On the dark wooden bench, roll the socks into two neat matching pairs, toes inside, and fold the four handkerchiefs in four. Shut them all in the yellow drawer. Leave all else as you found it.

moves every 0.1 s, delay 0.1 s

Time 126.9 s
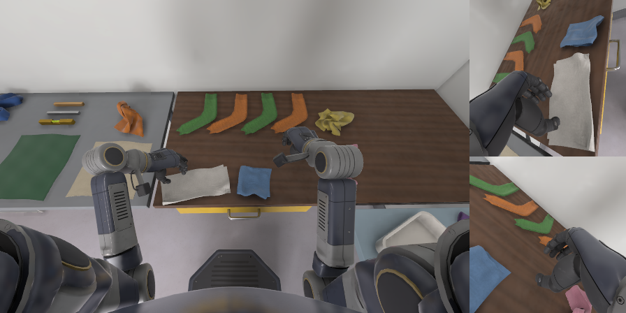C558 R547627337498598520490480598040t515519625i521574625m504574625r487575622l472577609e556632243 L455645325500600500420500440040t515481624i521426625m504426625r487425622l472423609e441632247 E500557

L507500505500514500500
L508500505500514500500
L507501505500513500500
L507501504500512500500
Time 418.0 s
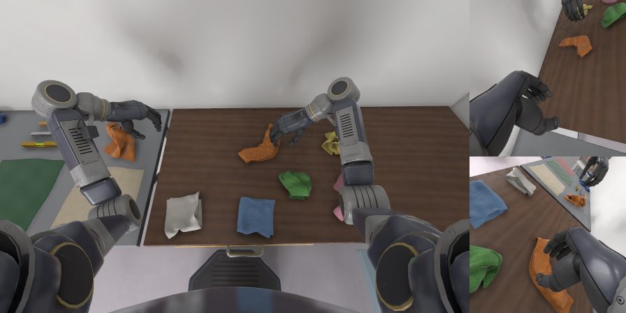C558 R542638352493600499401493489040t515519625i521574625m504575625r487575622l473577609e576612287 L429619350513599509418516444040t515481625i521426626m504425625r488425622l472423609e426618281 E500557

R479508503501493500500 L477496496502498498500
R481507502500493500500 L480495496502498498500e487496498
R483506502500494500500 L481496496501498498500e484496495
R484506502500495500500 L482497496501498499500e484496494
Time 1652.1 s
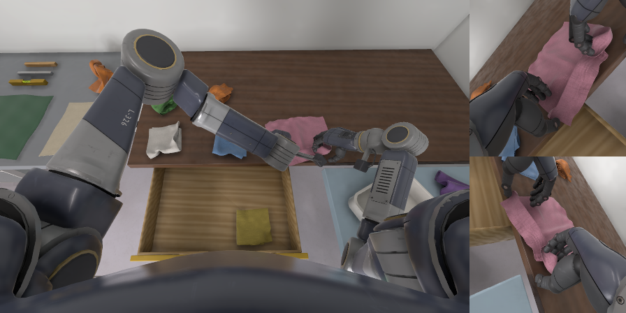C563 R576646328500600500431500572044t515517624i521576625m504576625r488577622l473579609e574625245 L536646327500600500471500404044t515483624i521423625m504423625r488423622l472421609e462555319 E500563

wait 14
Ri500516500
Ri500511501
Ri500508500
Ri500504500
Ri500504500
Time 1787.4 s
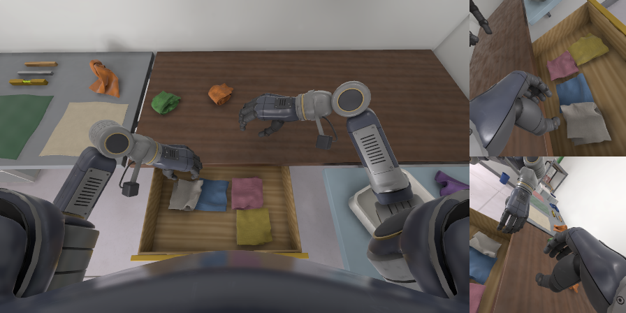C563 R517607327462592509410461522040t515519625i521574625m504574625r487575622l472577609e599610266 L463632305493600499402493481040t515481625i521426625m504425625r487425621l472423609e402610247 E500563

L479484527501490498500
L478485530501490498500
L478487532501491497500
L477489532501491497500
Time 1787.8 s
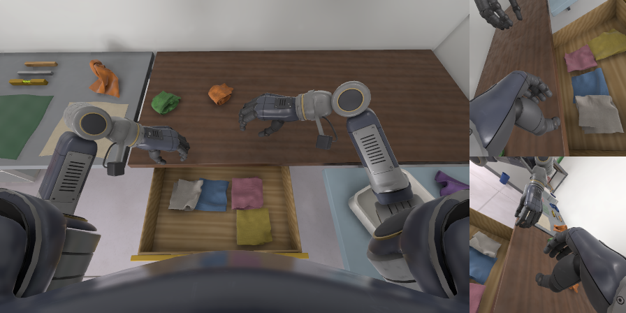C563 R517608327462592509410461522040t515519625i521574625m504574625r487575622l472577609e599610266 L455625318497600499406497467040t515481625i521426625m504425625r487425621l472423609e399607253 E500563

L478491531501491498500
L479494529501491499500
L480496526501492499500e492490512
L481496525500493500500
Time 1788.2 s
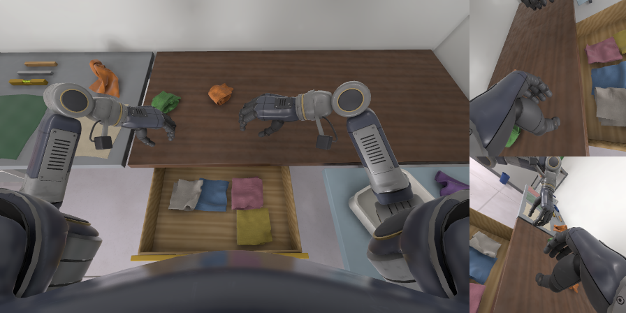C564 R517608326462592509410461522040t515519625i521574625m504574625r487575622l472577609e599610266 L445622332500600500411500454040t515481625i521426625m504425625r487425621l472423609e396603259 E500563

L481496524500494500500
L482497523501494500500
L483498522501494501500
L484498521501495501500
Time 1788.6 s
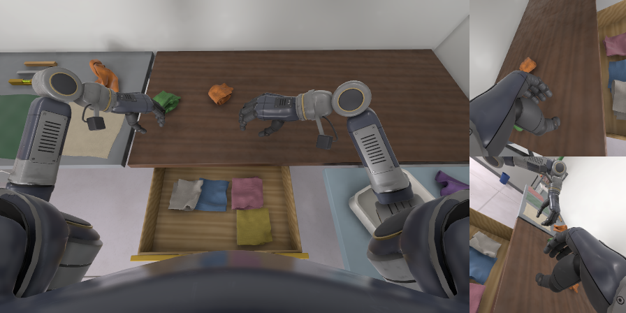C564 R517607326462592509410461522040t515519625i521574625m504574625r487575622l472577609e599610266 L437621343501600500416500446040t515481625i521426625m504425625r487425621l472423609e394599265 E500563

L485498520500495500500
L486498519500495500500
L486498518501496500500
L487498517501496500500
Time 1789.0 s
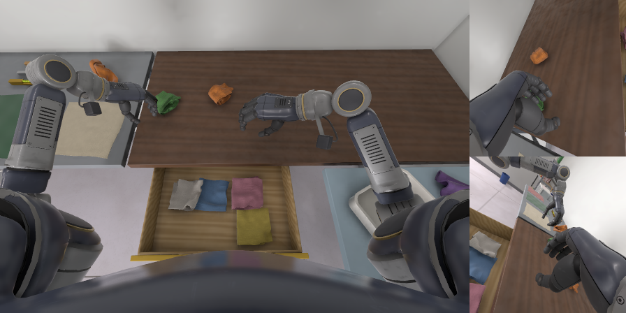C564 R517607326462592509410461522040t515519625i521574625m504574625r487575622l472577609e599610266 L431620352500600499420500440040t515481625i521426625m504425625r487425621l472423609e393596270 E500563

L489499515500496500500e497490510
L489499514500497501500
L490499513500497501500
L491498512501497500500
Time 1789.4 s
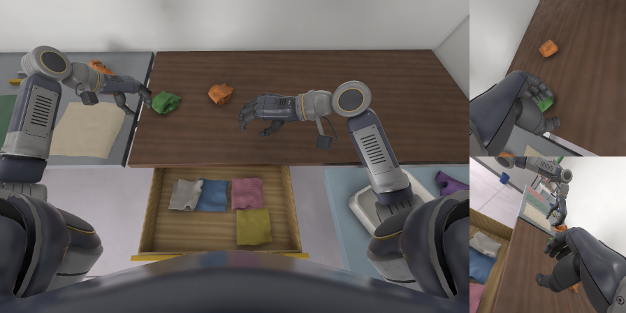C564 R517607326462592509410461522040t515519625i521574625m504574625r487575622l472577609e599610266 L425620360500600499423500436040t515481625i521426625m504425625r487425621l472423609e393592274 E500563

L491498510501497500500
L492499509500497500500
L493499510
L493499510500498500500
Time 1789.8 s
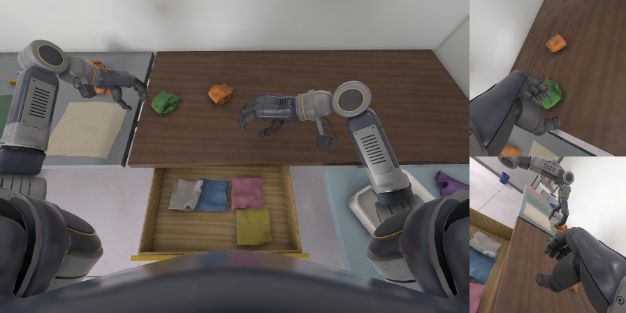C564 R517607326462592509410461522040t515519625i521574625m504574625r487575622l472577609e599610266 L422620365501600499426500432040t515481625i521426625m504425625r487425621l472423609e393590277 E500563

L495499507501498500500
hold
hold
hold
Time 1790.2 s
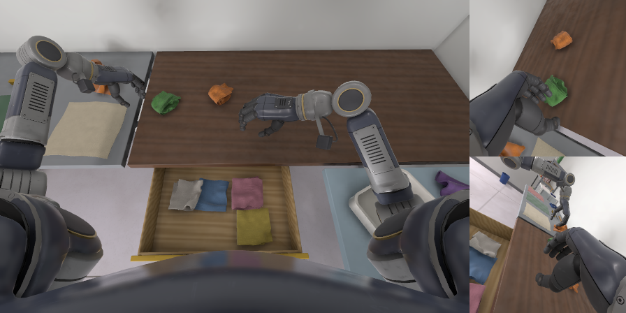C564 R517607326462592509410461522040t515519625i521574625m504574625r487575622l472577609e599610266 L420620367501600500427501431040t515481625i521426625m504425625r487425621l472423609e393590278 E500563

hold
R498501496t500506500i500496500m500496500r500495500l500496500
R495502492500499500500t500514500i500489500m500488500r500487500l500488500
R493503490500498500500t500513500i500489500m500488500r500487500l500488500
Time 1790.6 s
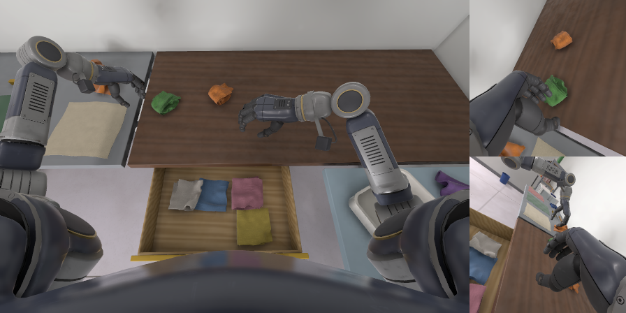C564 R515608325462592509410461521029t515525625i521570625m504570626r487569622l472572609e598610265 L420620367501600500427501431040t515481625i521426625m504425625r487425621l472423609e393590278 E500563

R493504490t500511500i500488500m500488500r500488500l500488500
R493504490500499499500t500505498i500497499m500498499r500495499l501495500
R492504489500498499500t501517494i500491497m500495498r500497499l501496500
R491505488500498499500t500503499i500498500m500499500r500499500
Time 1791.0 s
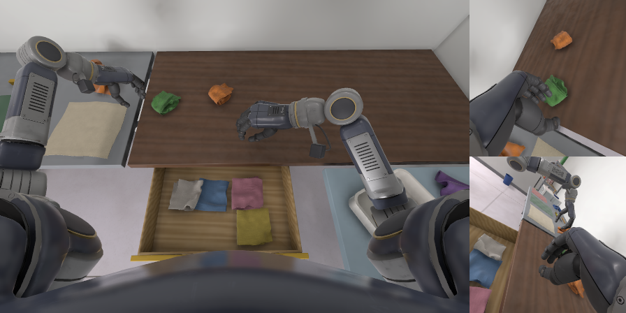C564 R512610321463593508409462519005t516539623i521559624m504560625r487559621l473561609e597612264 L420620367501600500427501431040t515481625i521426625m504425625r487425621l472423609e393590278 E500563

R490506487500498500500t501513495i499492498m500495498l500499500
R489507486500497500500t503522489i499487495m500492497
R488508485500497499500t499493503i500501501m500500501
R486509485500497499500t500491504i500502501m500503502
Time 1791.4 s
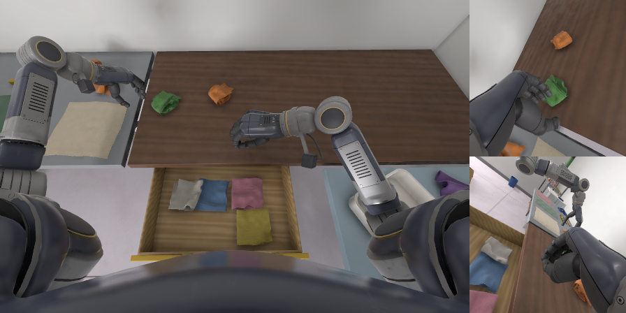C564 R507613315464593506408463515000t515547621i521556624m504554623r487558622l473560609e594614262 L420620367501600500427501431040t515481625i521426625m504425625r487425621l472423609e393590278 E500563

R485510485500497499500t500490504i500501501
R484511485500497499500
R483512486500497499500e494503499
R482513488500496499500e494502502
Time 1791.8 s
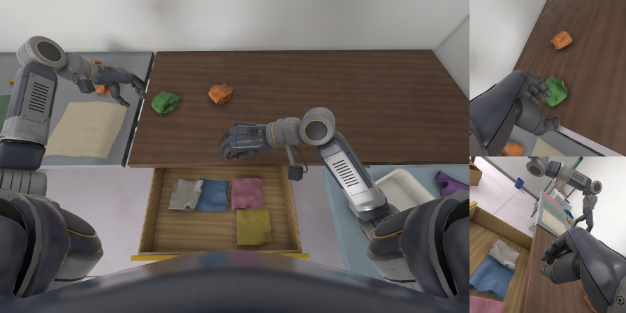C564 R499618309465594504407465511005t515537624i521557625m504558625r487558622l473560609e591617261 L420620367501600500427501431040t515481625i521426625m504425625r487425621l472423609e393590278 E500563

R482515490500496499500t500499500e493503503
R481515491500497499500e492504503
R481515492e491504503
R481516493500499499500e490505502
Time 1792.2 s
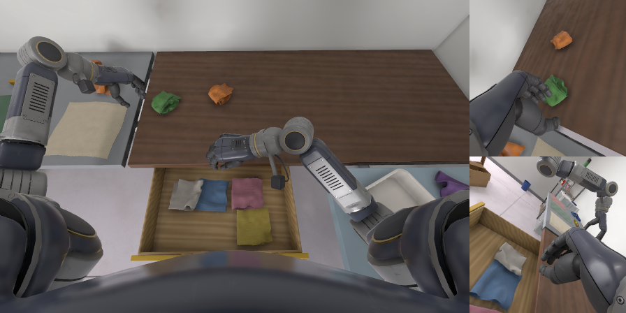C564 R491625306466594502406466507006t515536624i521557625m504558625r487558622l473560609e587618262 L420620367501600500427501431040t515481625i521426625m504425625r487425621l472423609e393590278 E500563

R481517494500499499500
R482517494500498499500
R483517494
R483517495500499500500
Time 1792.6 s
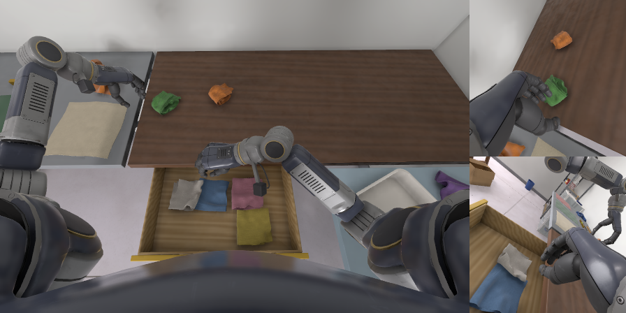C564 R482633303468595501405468505006t515536624i521557625m504558625r487558622l473560609e583620263 L420620367501600500427501431040t515481625i521426625m504425625r487425621l472423609e393590278 E500563

R484516496
R486515497501499499500
R487514498
R488514498500499500500
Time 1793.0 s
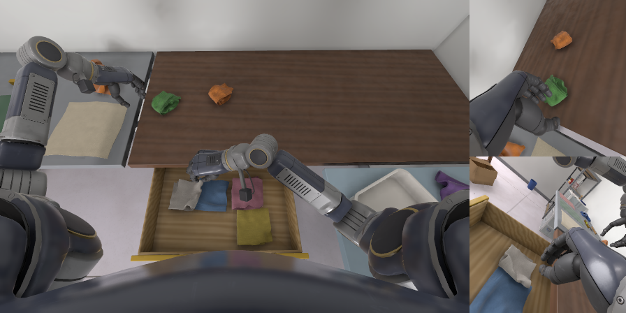C564 R475640302469595501405469503006t515536624i521557625m504558625r487558622l473560609e579621265 L420620367501600500427501431040t515481625i521426625m504425625r487425621l472423609e393590278 E500563

R489513497500499500500
R490511498
R491510498
R492509498500499500500
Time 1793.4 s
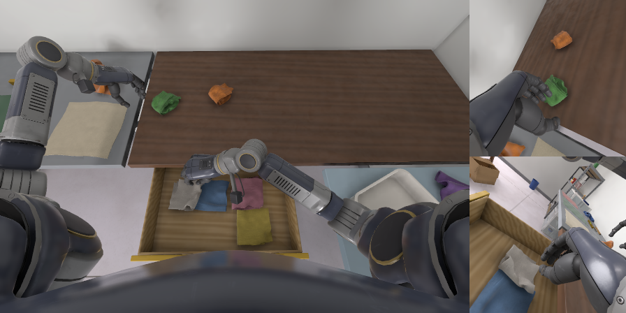C564 R470646302469595501405469503006t515536624i521557625m504558625r487558622l473560609e576622266 L420620367501600500427501431040t515481625i521426625m504425625r487425621l472423609e393590278 E500563

R493509499
R493508500
R494507499500500500500
R497504498
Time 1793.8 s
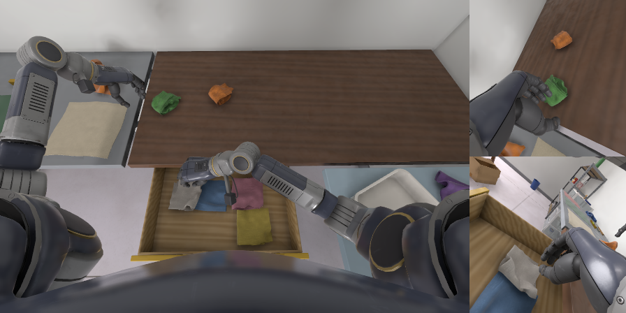C564 R467650302470595500405470502006t515536624i521557625m504558625r487558622l473560609e574621268 L420620367501600500427501431040t515481625i521426625m504425625r487425621l472423609e393590278 E500563

hold
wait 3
R501499500
R502499500
hold
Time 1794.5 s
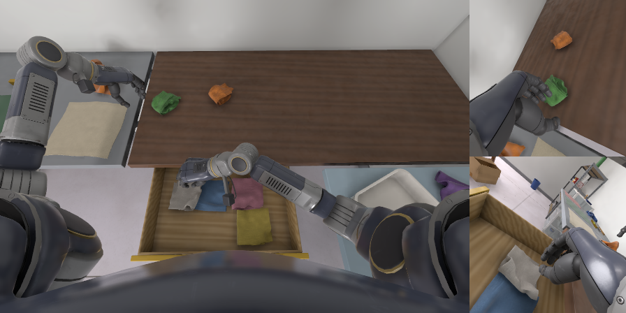C564 R467650302470595500405470502006t515536624i521557625m504558625r487558622l473560609e574621268 L420620367501600500427501431040t515481625i521426625m504425625r487425621l472423609e393590278 E500563

hold
hold
R498500497501500499500
R495500496
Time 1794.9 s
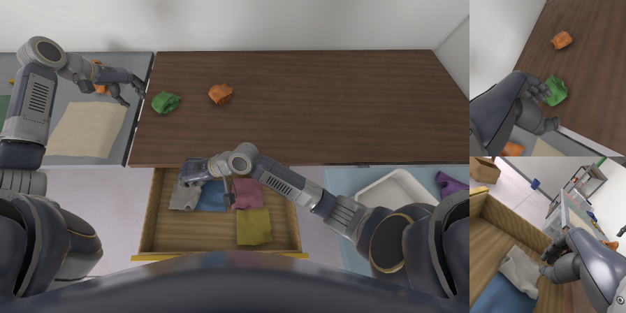C564 R467650302471596500404471501006t515536624i521557625m504558625r487558622l473560609e574621268 L420620367501600500427501431040t515481625i521426625m504425625r487425621l472423609e393590278 E500563

R493500496500500499500
R493500495500500498500
R493501495
R492501495500500499500
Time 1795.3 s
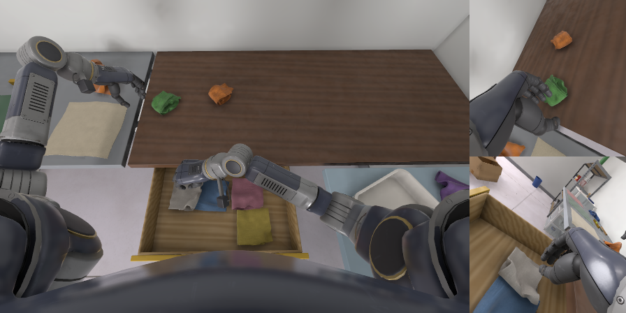C564 R463650300473596501404473501006t515536624i521557625m504558625r487558622l473560609e572621271 L420620367501600500427501431040t515481625i521426625m504425625r487425621l472423609e393590278 E500563

R492502495500500498500
R491503494500499497500
R490504494500500497500
R490504493500500498500
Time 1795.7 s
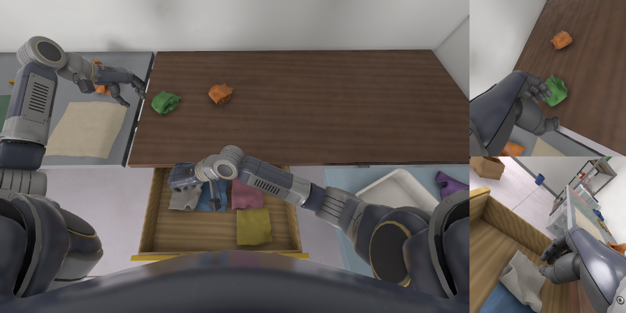C564 R459652298477597500403477501006t515536624i521557625m504558625r487558622l473560609e568620275 L420620367501600500427501431040t515481625i521426625m504425625r487425621l472423609e393590278 E500563

R491504493501500498500
R491505494501500497500 L501499499
R492507494500500497500
R493507495500500497500
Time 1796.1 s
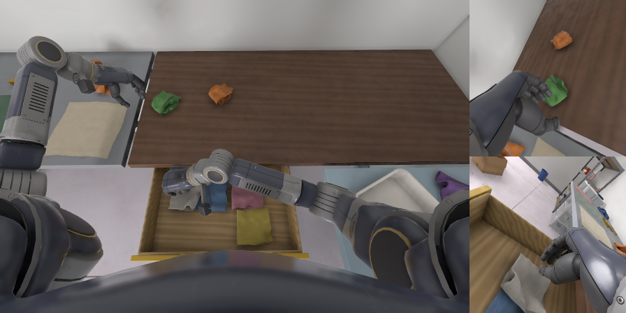C564 R455654296481598500402481501006t515536624i521557625m504558625r487558622l473560609e564619278 L420620367501600500427501431040t515481625i521426625m504425625r487425621l472423609e393590278 E500563

R495508497500500496500
R498508498500500496500
R500510499500500497500
R501512499501500497500
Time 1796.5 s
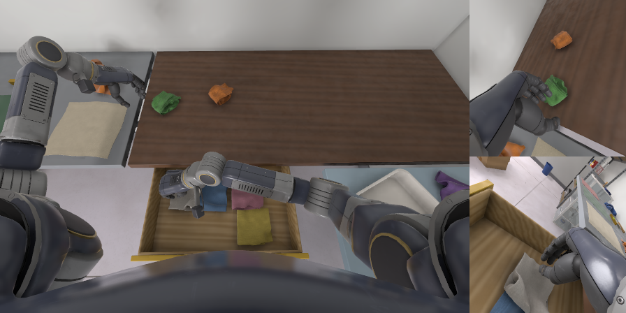C564 R453659295487599500401487501006t515536624i521557625m504558625r487558622l473560609e561618281 L420620367501600500427501431040t515481625i521426625m504425625r487425621l472423609e393590278 E500563

R502513499501500497500
R502514498500500497500
R502514499500500497500
R501513499500500497500
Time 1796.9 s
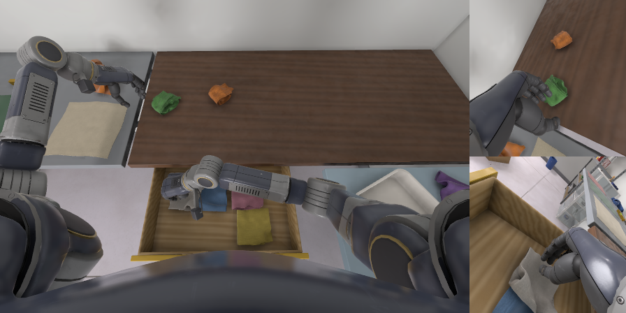C564 R454665295492600500400492501006t515536624i521557625m504558625r487558622l473560609e560618281 L420620367501600500427501431040t515481625i521426625m504425625r487425621l472423609e393590278 E500563

R501512499500500497500
R501511500500500498500
R501510500
R502509499e500499502
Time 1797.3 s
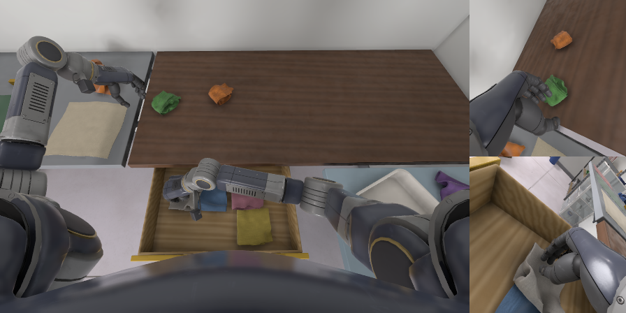C564 R454670295495600500400495501006t515536624i521557625m504558625r487558622l473560609e559618281 L420620367501600500427501431040t515481625i521426625m504425625r487425621l472423609e393590278 E500563

R502508498
R501507500
R501506499
R501505499
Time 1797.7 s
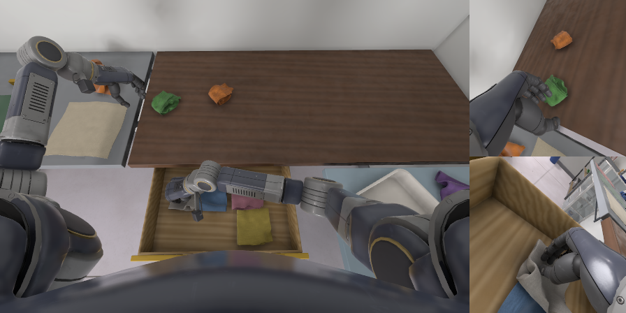C564 R454674295495600500400495501006t515536624i521557625m504558625r487558622l473560609e559618281 L420620367501600500427501431040t515481625i521426625m504425625r487425621l472423609e393590278 E500563

R501505499
R501505499
hold
hold
